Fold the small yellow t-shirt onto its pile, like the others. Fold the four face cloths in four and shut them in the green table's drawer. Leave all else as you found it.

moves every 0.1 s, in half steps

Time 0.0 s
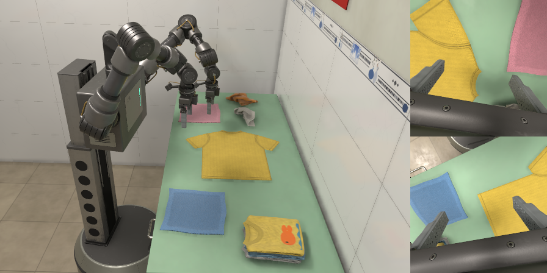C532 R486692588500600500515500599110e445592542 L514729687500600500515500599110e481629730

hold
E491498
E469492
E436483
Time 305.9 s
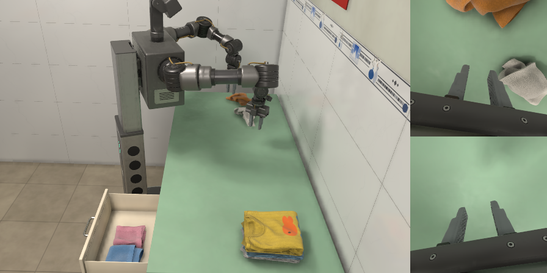C532 R572734649500600500582500442040e567640594 L548738761500600500581501441032e501644791

R504506536502504501500
R514516575501508503497
R519524602501508503500
R519524607501508503500
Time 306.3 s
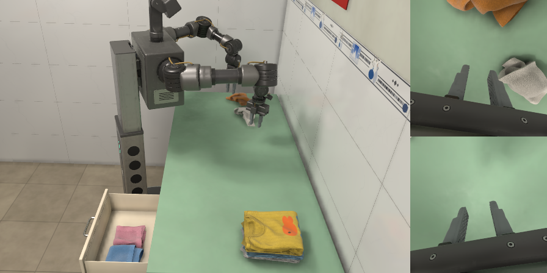C532 R574736660499600501580502439037e568642604 L547737761500600500581501441032e501644791

R517522602504510501500
R518520600504510501500
R518520600504510501500
R518522600503510503500
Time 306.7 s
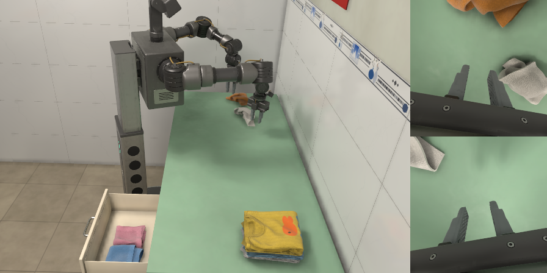C532 R578741679497600503576504435037e567647623 L547737761500600500581501441032e501644791

R516530586503508503500
R516536569504506501500
R516540557502506501500
R516538550502506501500
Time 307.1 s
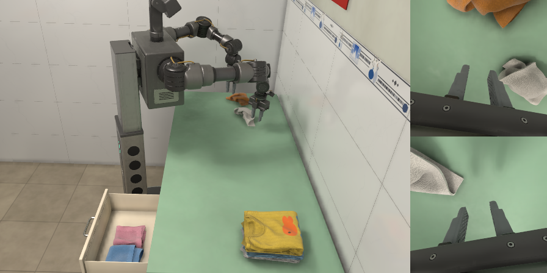C532 R580746692495600504573506432037e563653638 L547738762500600500581500441032e501644791

R515538554504506501500
R513536552504504501500
R509524535
R505510515
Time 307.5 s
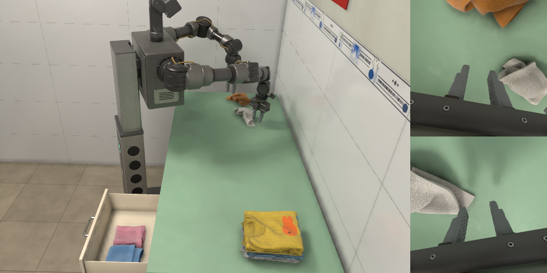C532 R583753703494600506570509429037e556660650 L547738762500600500581500441032e501644791

hold
hold
hold
R497516508498500499496
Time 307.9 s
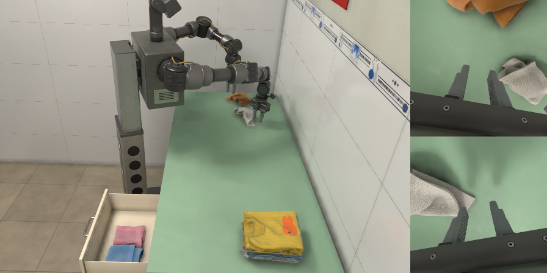C532 R584754703494600506570509429037e556660651 L547737761500600500581501441032e501644791

R493530513497502497493
R490542516
R493540514497500497500
R491534514
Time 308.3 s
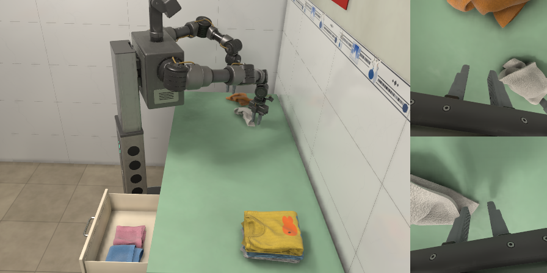C532 R582760705496600505570506429030e552665656 L547737761500600500581500441032e501644791

R487526512
R490516509
R494512504
R500508500
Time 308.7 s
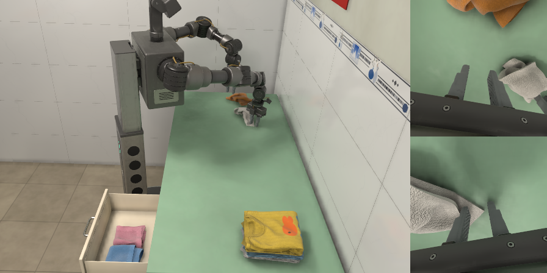C532 R581764707496600504570506429030e549668659 L547737761500600500581500441032e501644791

R501508498498500499495
R500506500
R497504501498500499491
R497504503
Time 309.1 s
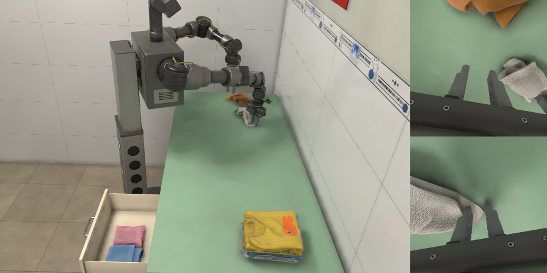C532 R581764707496600504570505429022e548669661 L547737761500600500581500441032e501644791

R497504503500502500496
R495504502
R495504502500500500496
R494504504
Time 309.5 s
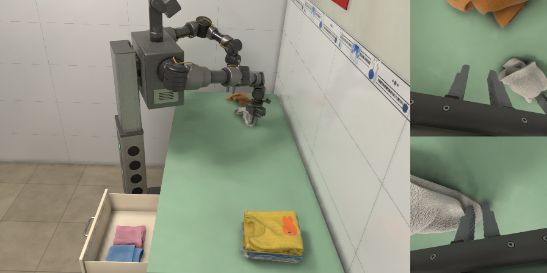C532 R580764708496600504570506428014e549669660 L547737761500600500581500441032e501644791

R494504504500500500496
hold
R495504502500500500497
R494504504
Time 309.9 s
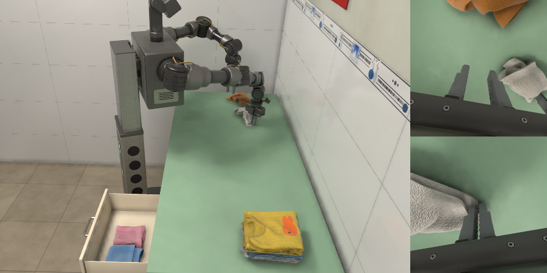C532 R579764709496600504570505429005e548669661 L547737761500600500581500441032e501644791

hold
hold
hold
R497506501500500500495
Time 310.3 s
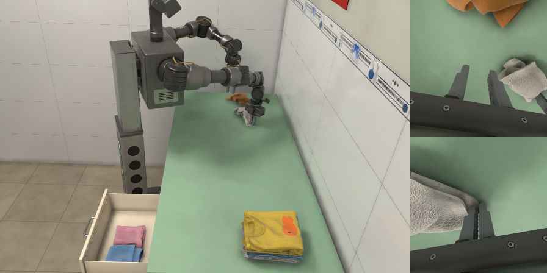C532 R579764709496600504570505429005e548669661 L547737761500600500581500441032e501644791

hold
hold
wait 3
R501496498
R504480495
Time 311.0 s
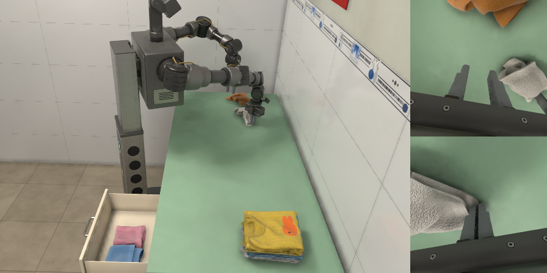C532 R579764709496600504570505429002e548669661 L547737761500600500581500441032e501644791

R507464492
R510456491
R507462492
hold
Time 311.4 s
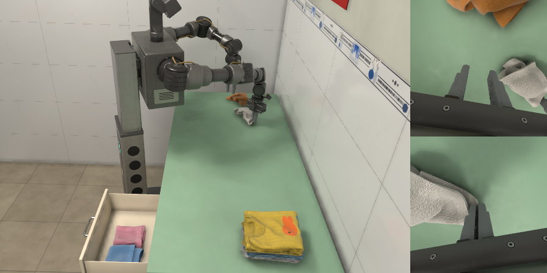C532 R580758708497600504570505429002e552663657 L547737761500600500581500441032e501644791

R501492498
hold
hold
hold
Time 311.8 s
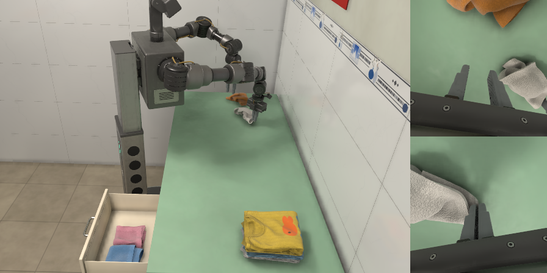C532 R580756707496600504570505429002e552663657 L547737761500600500581500441032e501644791

R497474490500494500500
R495450483501490498500
R495430477501486498500
R494430475501486498500
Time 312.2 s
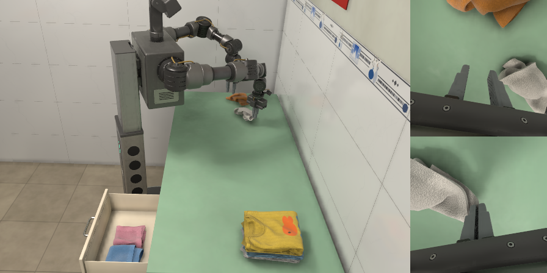C532 R580749705497600504573505432002e556656651 L547737761500600500581500441032e501644791

R494430476501486498500
R494432476501488498500
R494432476501486498500
R494430476503486499500e514442460
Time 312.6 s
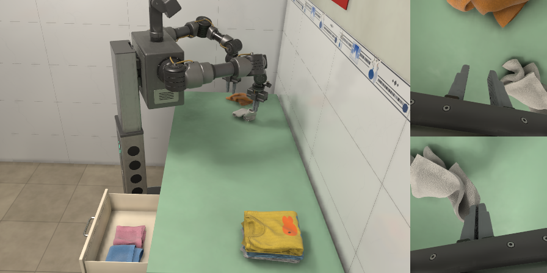C532 R579736701499600504579504439002e561646643 L547737761500600500581500441032e501644791

R485420482504480499500e510432461
R476412489504474499500e505430463
R470408494504470499500
R470406496506470500500
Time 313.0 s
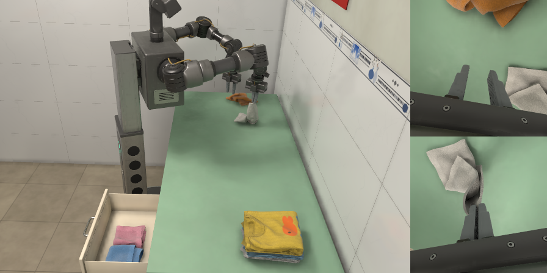C532 R575720698499600507588505452002e562634636 L547737761500600500581500441032e501644791

R470404496506468500500e492422469
R469406493506468500500e487418472
R469404493506468500500e483420471
R469406493506470500500e484432469
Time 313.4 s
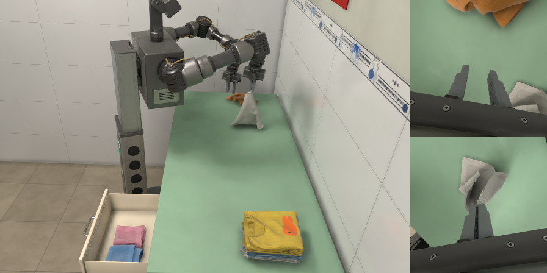C532 R569702697497599511596506471002e560619630 L547737761500600500581501441032e501644791

R469406493506470500500
R470406494506470500500
R469406493506470500500
R470412494506470500500
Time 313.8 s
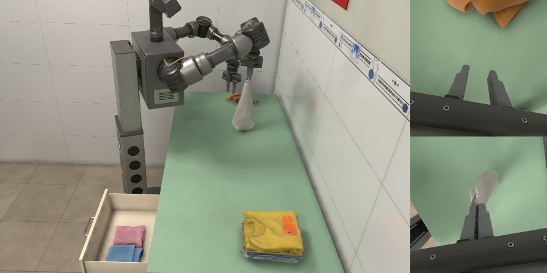C532 R563684696495599515599506491002e556607624 L547737761500600500581501441032e501644791

R480442495504480499500
hold
R500496500
hold
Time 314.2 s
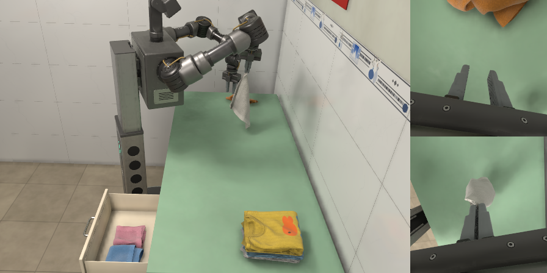C532 R561676695494598516600506500002e554603622 L547737761500600500581500441032e501644791

hold
hold
hold
hold
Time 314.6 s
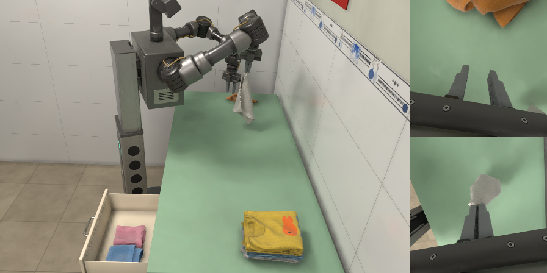C532 R561676695494598516600506499002e554603622 L547737761500600500581500441032e501644791

hold
hold
hold
hold
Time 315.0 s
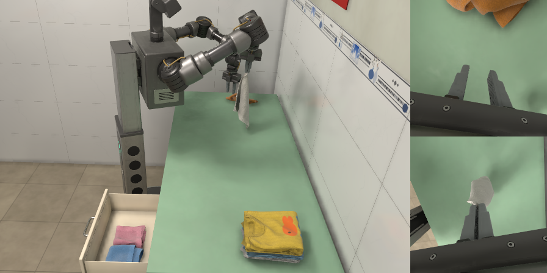C532 R561676695494598516600506499002e554603622 L547737761500600500581500441032e501644791

hold
hold
hold
hold
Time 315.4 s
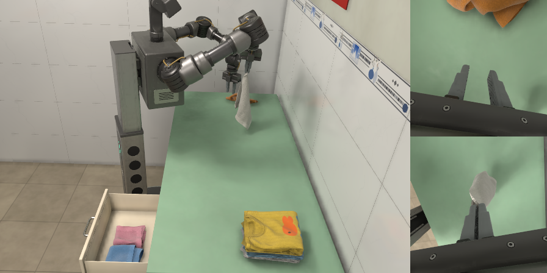C532 R561676695494598516600506499002e554603622 L547737761500600500581500441032e501644791

hold
hold
hold
hold
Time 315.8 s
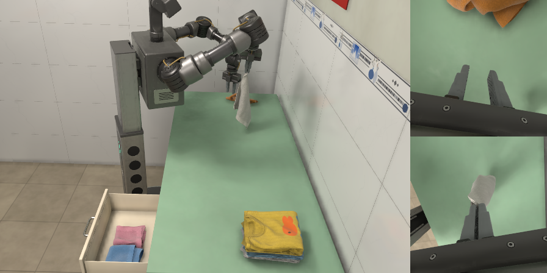C532 R561676695494598516600506499002e554603622 L547737761500600500581500441032e501644791

hold
hold
hold
hold
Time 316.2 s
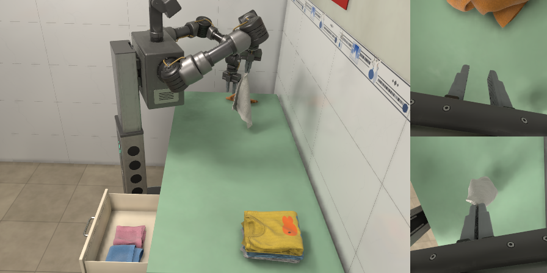C532 R561676695494598516600506499002e554603622 L547737761500600500581500441032e501644791

hold
hold
hold
hold
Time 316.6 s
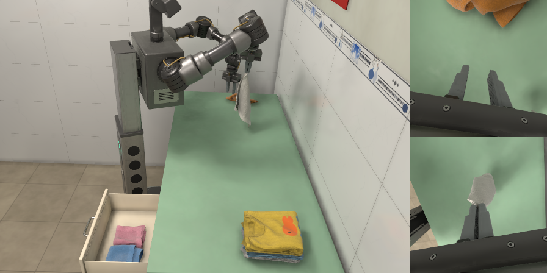C532 R561676695494598516600506499002e554603622 L547737761500600500581500441032e501644791

hold
hold
hold
hold
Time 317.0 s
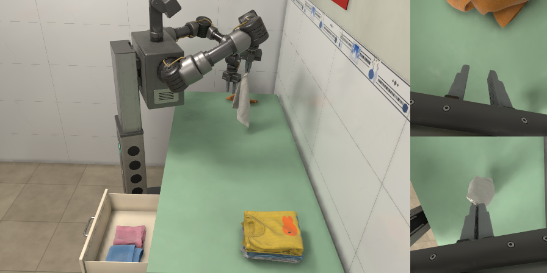C532 R561676695494598516600506499002e554603622 L547737761500600500581500441032e501644791

hold
hold
hold
hold
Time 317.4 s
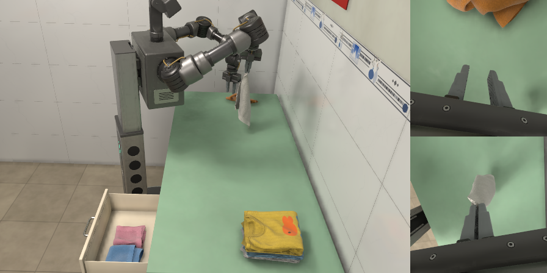C532 R561676695494598516600506499002e554603622 L547737761500600500581500441032e501644791

hold
hold
hold
hold
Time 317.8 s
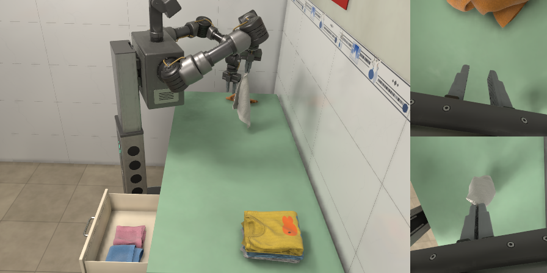C532 R561676695494598516600506499002e554603622 L547737761500600500581500441032e501644791

hold
hold
hold
hold
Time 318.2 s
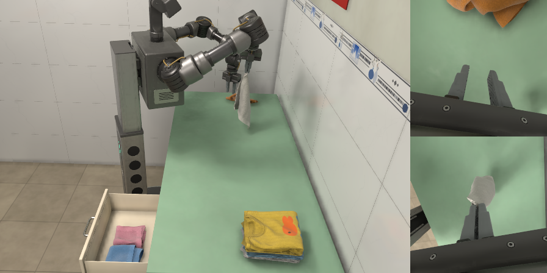C532 R561676695494598516600506499002e554603622 L547737761500600500581500441032e501644791

hold
hold
hold
hold
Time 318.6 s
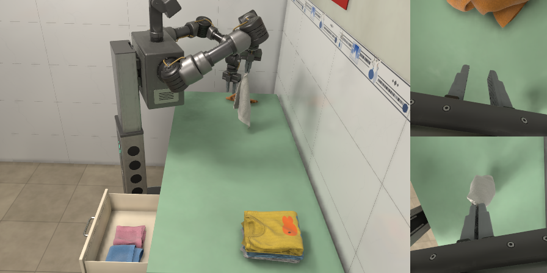C532 R561676695494598516600506499002e554603622 L547737761500600500581500441032e501644791

hold
hold
hold
hold
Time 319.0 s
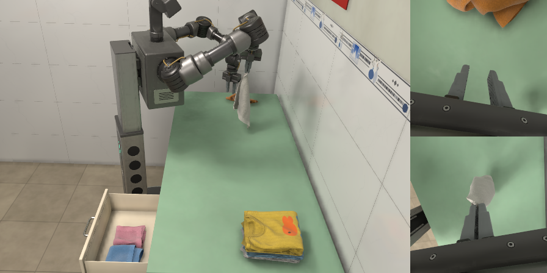C532 R561676695494598516600506499002e554603622 L547737761500600500581500441032e501644791

hold
hold
hold
hold
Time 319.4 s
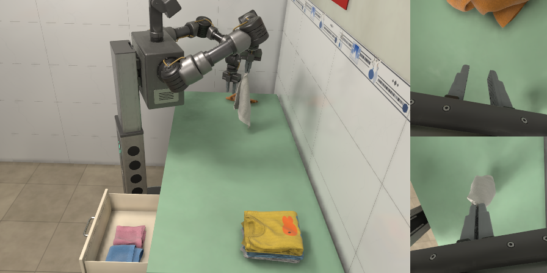C532 R561676695494598516600506499002e554603622 L547737761500600500581500441032e501644791

hold
hold
hold
hold
